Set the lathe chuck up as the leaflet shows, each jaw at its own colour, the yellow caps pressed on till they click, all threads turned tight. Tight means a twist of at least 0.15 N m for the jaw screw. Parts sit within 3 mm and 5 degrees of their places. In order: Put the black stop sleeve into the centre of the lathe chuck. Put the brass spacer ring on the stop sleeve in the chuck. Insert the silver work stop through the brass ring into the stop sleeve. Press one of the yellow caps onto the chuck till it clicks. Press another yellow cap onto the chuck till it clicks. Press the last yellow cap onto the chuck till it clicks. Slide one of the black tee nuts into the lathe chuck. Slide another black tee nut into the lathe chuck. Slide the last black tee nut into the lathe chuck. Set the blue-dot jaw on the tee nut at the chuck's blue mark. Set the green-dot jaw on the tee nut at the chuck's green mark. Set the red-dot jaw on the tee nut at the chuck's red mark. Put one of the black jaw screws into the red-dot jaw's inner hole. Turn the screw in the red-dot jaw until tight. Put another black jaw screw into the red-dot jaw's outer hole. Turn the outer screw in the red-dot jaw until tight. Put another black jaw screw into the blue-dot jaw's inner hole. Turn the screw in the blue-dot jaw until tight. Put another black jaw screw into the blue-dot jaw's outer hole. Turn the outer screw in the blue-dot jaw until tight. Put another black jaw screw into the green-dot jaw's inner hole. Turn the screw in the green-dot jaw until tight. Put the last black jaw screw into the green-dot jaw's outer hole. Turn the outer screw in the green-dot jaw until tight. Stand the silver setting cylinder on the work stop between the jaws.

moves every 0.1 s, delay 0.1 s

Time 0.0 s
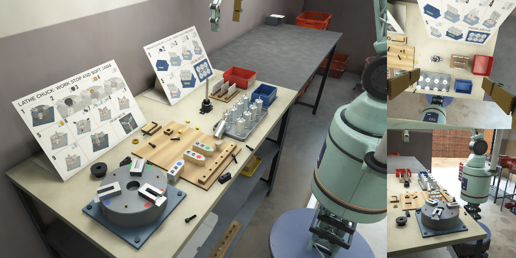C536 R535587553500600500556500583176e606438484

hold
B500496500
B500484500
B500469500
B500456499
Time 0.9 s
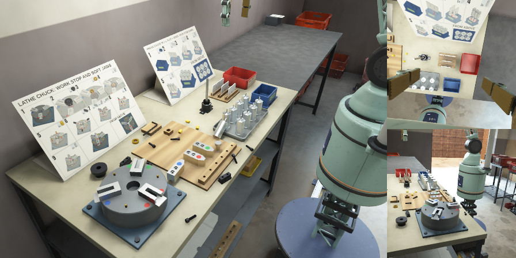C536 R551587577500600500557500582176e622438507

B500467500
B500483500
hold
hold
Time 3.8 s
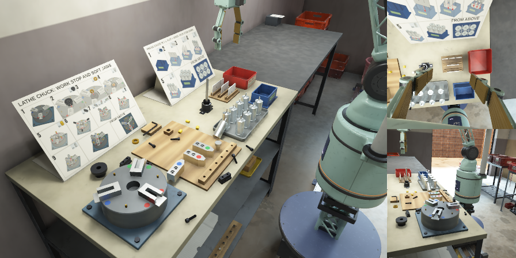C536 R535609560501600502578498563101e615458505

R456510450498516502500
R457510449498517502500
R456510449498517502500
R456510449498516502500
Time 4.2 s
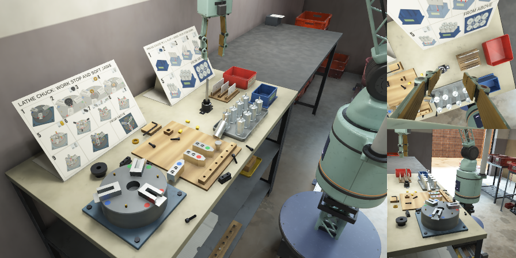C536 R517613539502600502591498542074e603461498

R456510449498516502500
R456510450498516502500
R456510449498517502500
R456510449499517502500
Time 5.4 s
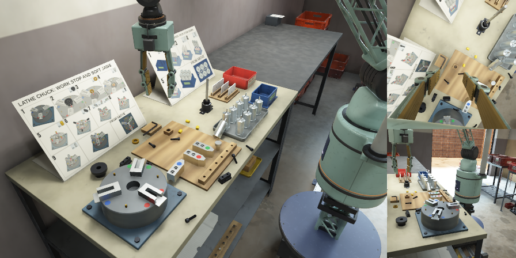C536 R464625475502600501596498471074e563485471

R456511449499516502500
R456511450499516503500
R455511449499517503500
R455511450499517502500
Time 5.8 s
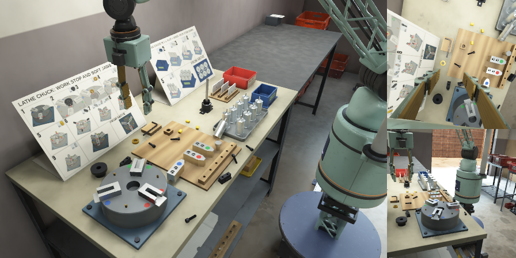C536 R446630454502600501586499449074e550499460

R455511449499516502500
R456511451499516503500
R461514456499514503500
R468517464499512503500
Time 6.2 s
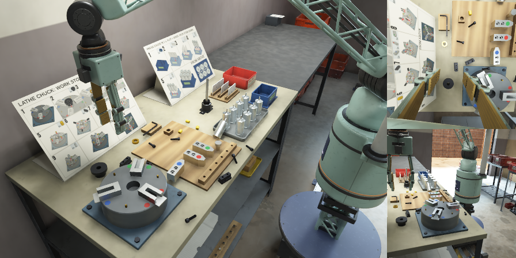C536 R428634433502600501571499430074e537518448

R480520479
R491518492498502502500
R497511500498500502500
hold
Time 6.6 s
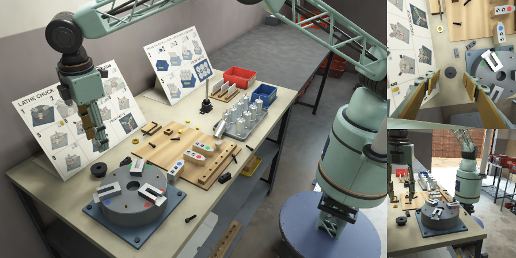C536 R421641425502600501565500424074e532526445

hold
hold
R500500500
hold
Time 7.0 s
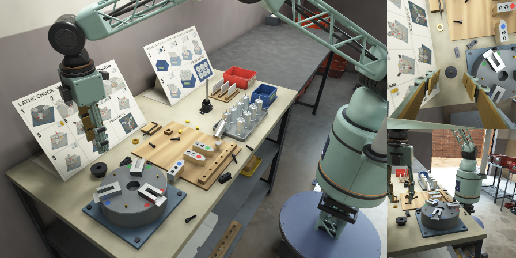C536 R421642425500600500565500424074e533525446

hold
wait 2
R499500500
hold
hold
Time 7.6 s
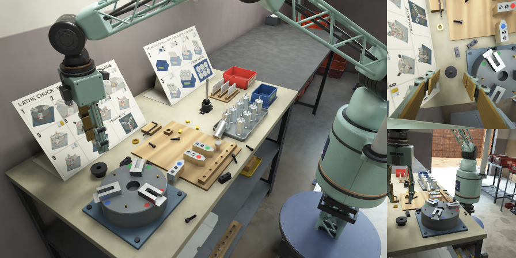C536 R421642425500600500565500424074e533525446

hold
R500510499
R500522499
R500536499
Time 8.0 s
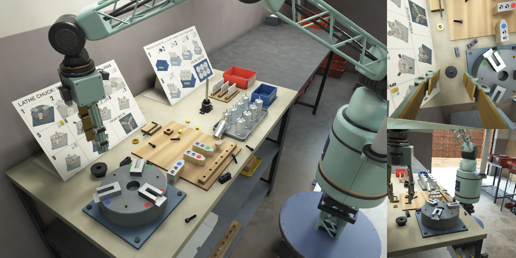C536 R421644425500600500565500424074e532527445

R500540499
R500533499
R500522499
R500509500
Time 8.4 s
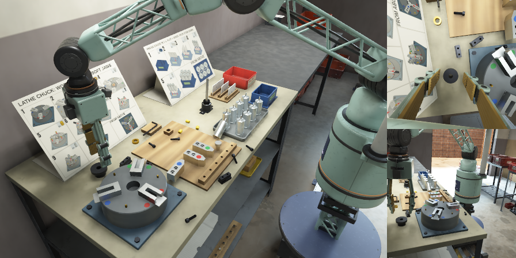C536 R421658425501600500565499424074e529533445

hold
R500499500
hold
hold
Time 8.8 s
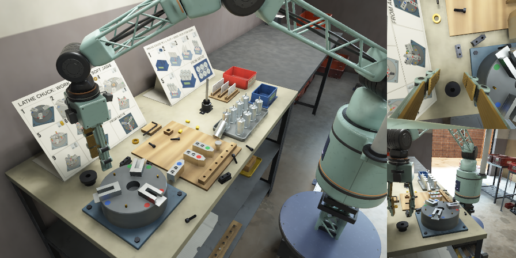C536 R421660425500600500565500424074e529533445

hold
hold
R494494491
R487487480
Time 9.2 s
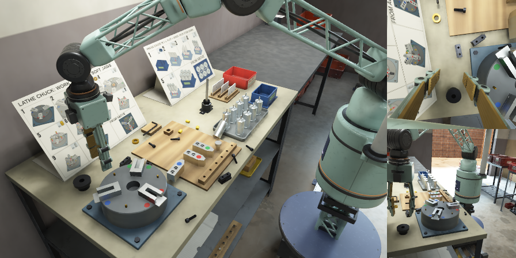C536 R421660425500600500565500424074e528533444

R479481468
R477483465
R483498475
R492513488
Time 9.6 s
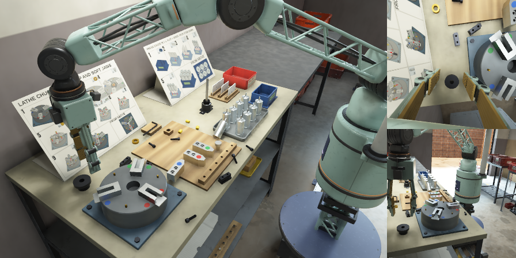C536 R413653412501600500565500424074e524545437

R497514498
hold
hold
hold
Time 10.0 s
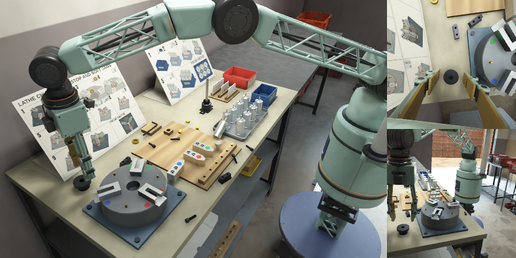C536 R411657411501600500565500424074e523548437

R500500500
R500503499
R499511498
R498517498
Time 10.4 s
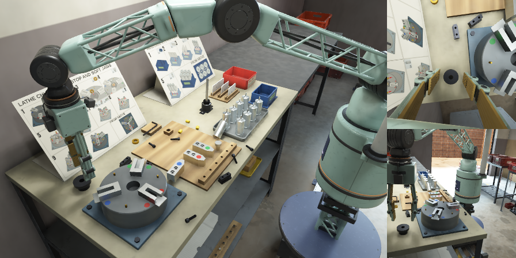C536 R411657410500600500565500424074e523548436

R498519499
R499515499
R500513499500500501500
R500508500
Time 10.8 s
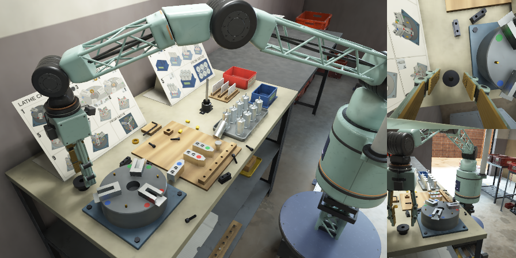C536 R411665410501600500565500424074e522552436

R500503500
R500501500500500500469
hold
hold
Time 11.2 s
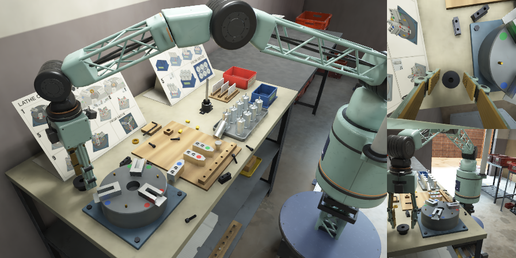C536 R411666410500600500565500424067e522552436

hold
hold
hold
R500494500
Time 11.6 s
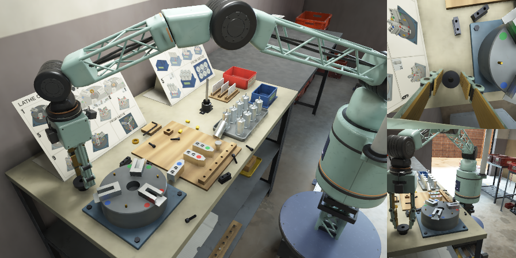C536 R411666410500600500565500424054e522552436

R501482500
R505466499500496500500
R511450496500490500500
R520443492500483500500
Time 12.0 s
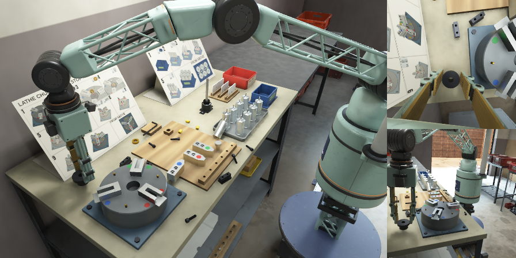C536 R413655409499600500570500429054e525543436

R529441489500478500500
R539453485501475499500
R549469481501475499500
R557485479501475498500
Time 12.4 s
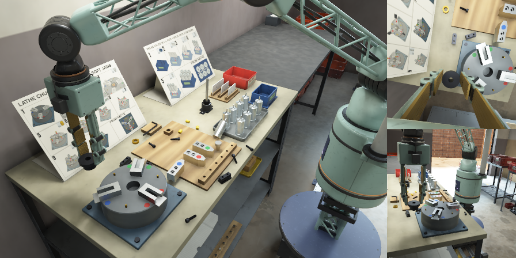C536 R428636403498600500590502456054e539519434

R561495478500476498500
R556505479500478498500
R546515483500482497500
R531521488500487497500
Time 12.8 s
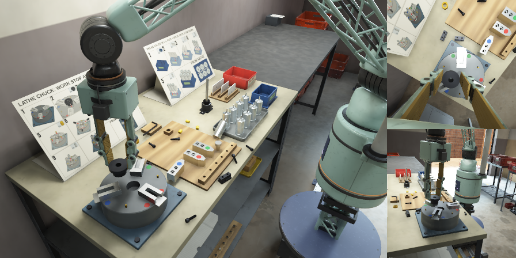C536 R451637395497600500599503487054e554502430

R515522494500493497500
R504516498
R500508501
R500501501
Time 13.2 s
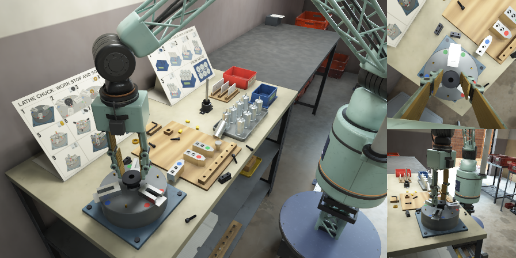C536 R455645393500600500600500493054e553503428

hold
hold
R500499500499500500500
R500501501494500500500
R500503502489500501500
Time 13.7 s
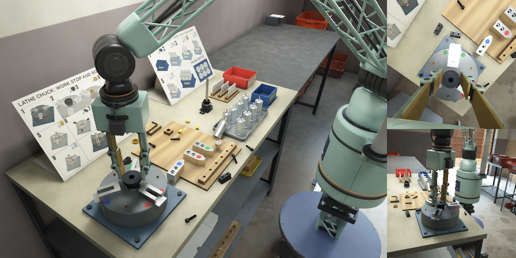C536 R455644393500600500600500493054e553503428

R500503504487500501500
R500502503
R500502501
R500502500
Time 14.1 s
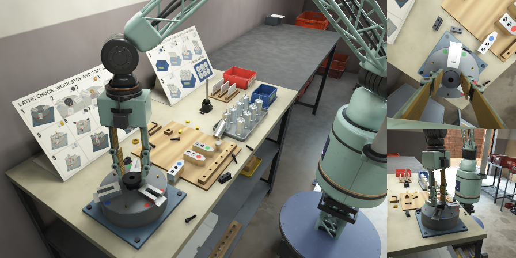C536 R455646394499599486600500493054e553501435

R500501501
R500501502
R500500503
R500500502501500500500
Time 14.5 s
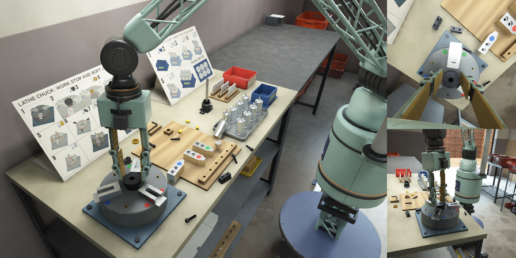C536 R455647395499599487600500493054e552501435

R500501499504500500500
R500502497507500500500
R500502496508500500500
R500501496508500500500
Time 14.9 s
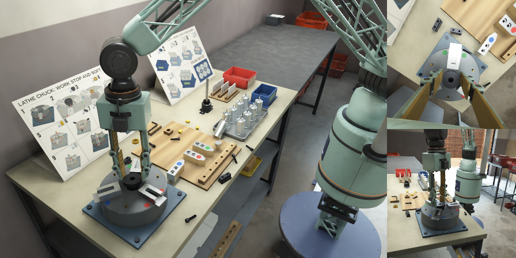C536 R455648394499600493600500493054e552503431

R500502496506500500500
R500503498
R500504499501500500500
R500505500
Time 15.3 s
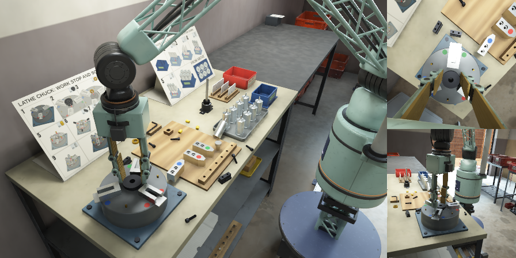C536 R455649393500600500600500493054e551505428

R500504500
R500503500
R500502500
hold
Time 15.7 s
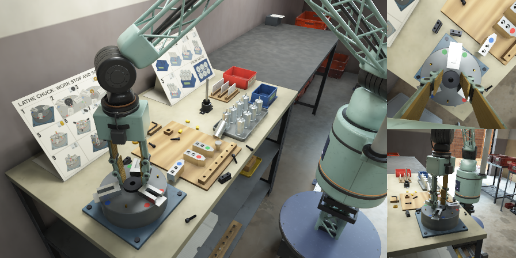C536 R455651393500600500600500493054e551506427

hold
R500499500
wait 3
R500500500500500500510
R500500500500500500507
hold
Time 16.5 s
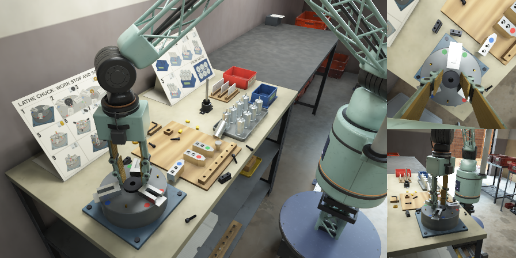C536 R455651393500600500600500493054e551506427

hold
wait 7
R501500500
hold
hold
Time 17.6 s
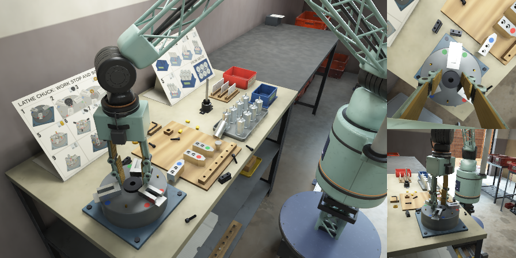C536 R455651393500600500600500493061e551506427

hold
R499492502500499500500
R498485506500497500481
R496485520500491500500
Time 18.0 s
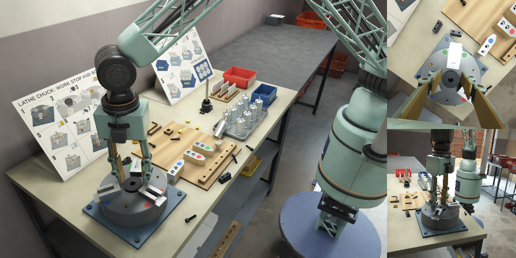C536 R455648394500600500600500495061e552505428

R494493536500483500500
R491498551500476500500
R490498558500473500500
R489500562500472499500
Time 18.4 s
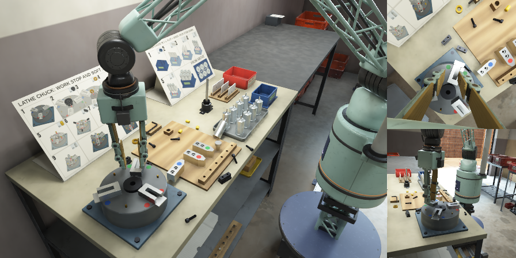C536 R451646413499600500597501526042e551502439

R490501561500472499500
R489501561500471500500
R490501560501471500500
R490503558501472500500
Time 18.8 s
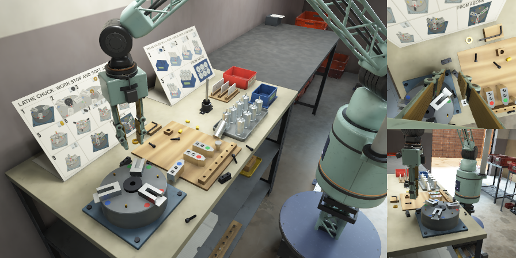C536 R447646439500600499577501563042e548502454

R491508553501474500500
R492515545502476501500
R493520538502479501500
R494523532502481501500
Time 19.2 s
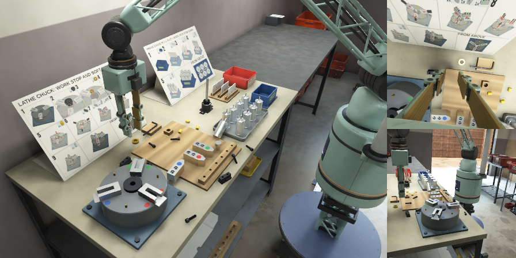C536 R444651458500600499550501586042e544505464

R495526528501483500500
R497524519501488501500
R498521511501493501500
R500517504
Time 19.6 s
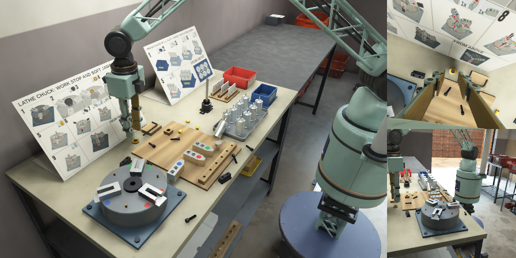C536 R442661467500600499533501594042e540511469

R499515501
R500508500
hold
R500500500
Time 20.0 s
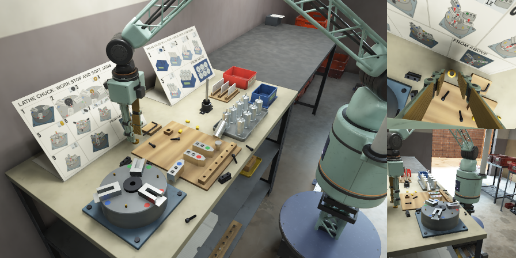C536 R442665467500600500533500594042e538513469

hold
hold
R500501500
R500504500
R500506500
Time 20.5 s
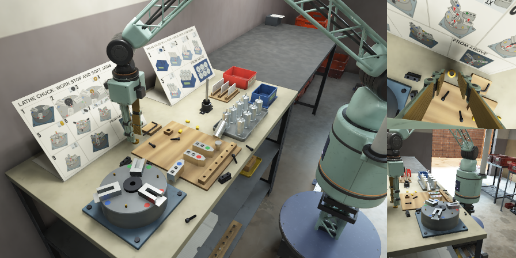C536 R442666467500600500533500594042e538513469

R500506500
R500505500
R500506500
R500506500
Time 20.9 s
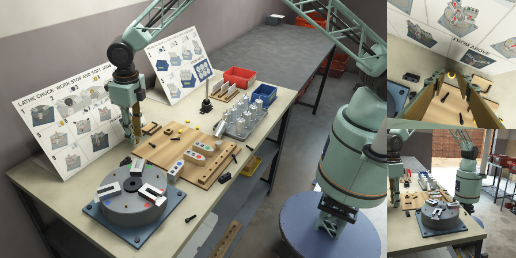C536 R442668467500600500533500594042e537514469

R500506500
R500505500
R500505500
R500505500
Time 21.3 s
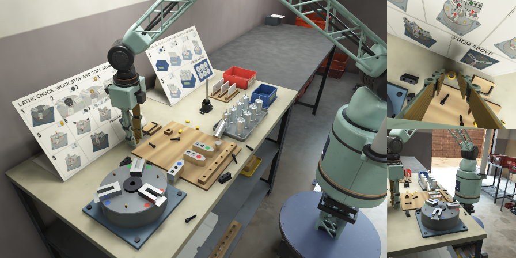C536 R442671467500600500533500594042e536515469

R500506500
R499505500
R500500500
hold
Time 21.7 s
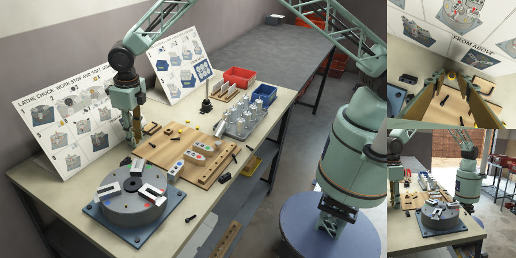C536 R442671467500600500533500594042e536516469

hold
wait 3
R499500500500500500490
R499500500500500500473
hold
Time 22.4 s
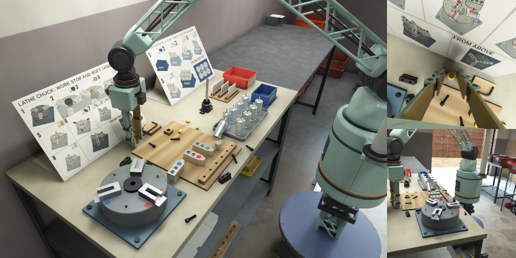C536 R442671467500600500533500594038e536516469

hold
hold
hold
R500496500
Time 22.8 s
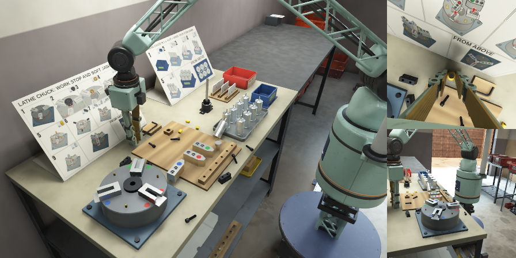C536 R442671467500600500533500594027e536516469

R500486499
R501472495500503500500
R503460485500511500500
R505454473500519499500
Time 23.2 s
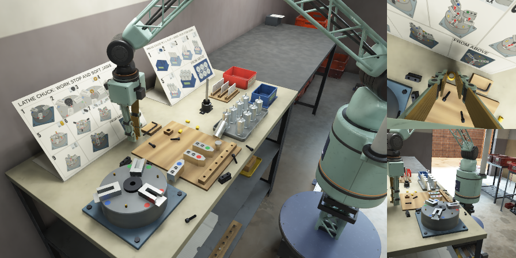C536 R442661465499600500539501592027e540510468

R506452463501526499500
R507458455501530498500
R509469446500532498500
R510481440499531499500
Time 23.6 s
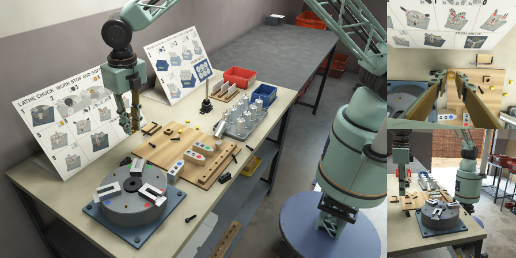C536 R445644447499600501573500568027e548501457

R511492437499531499500
R511498437499530499500
R510501436499530499500
R510501435499530500500
